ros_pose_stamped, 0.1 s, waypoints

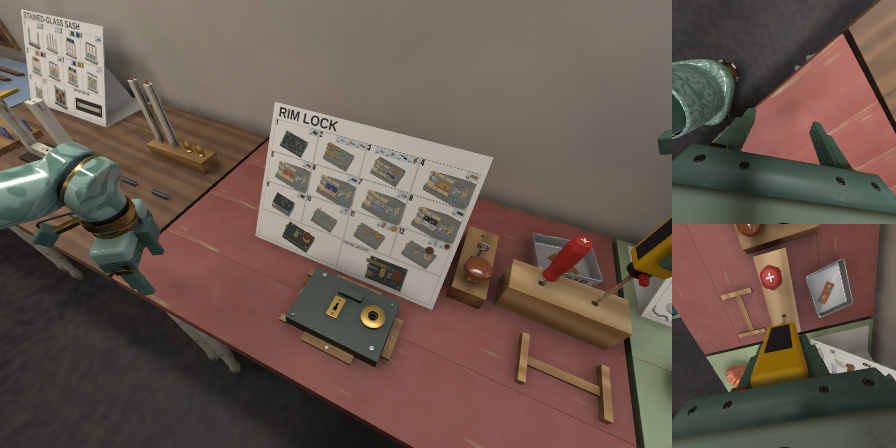R 420 -454 231, 0 0 -100, 89 -46 0, 42. L 478 333 96, 0 1 -100, 98 17 0, 76. Base. Head 0 48. Camera 164 0 565, 67 0 -74, 0 -100 0
right_pose: {position: {x: 0.4196, y: -0.4544, z: 0.2305}, orientation: {x: -0.856, y: -0.517, z: -0.003, w: 0.001}}
right_gripper: {position: 0.0419}
left_pose: {position: {x: 0.4783, y: 0.3327, z: 0.0959}, orientation: {x: -0.643, y: -0.766, z: -0.002, w: 0.001}}
left_gripper: {position: 0.0760}
base: {forward: 0.0000, left: 0.0000, turn_left: 0.000}
head: {pan: 0.000, tilt: 0.838}

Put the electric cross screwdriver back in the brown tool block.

right_pose: {position: {x: 0.4203, y: -0.4544, z: 0.2284}, orientation: {x: -0.856, y: -0.517, z: -0.008, w: 0.007}}
right_gripper: {position: 0.0015}
left_pose: {position: {x: 0.4776, y: 0.3325, z: 0.0960}, orientation: {x: -0.642, y: -0.766, z: -0.002, w: 0.001}}
base: {forward: -0.0001, left: -0.0004, turn_left: 0.001}
head: {pan: -0.004, tilt: 0.839}
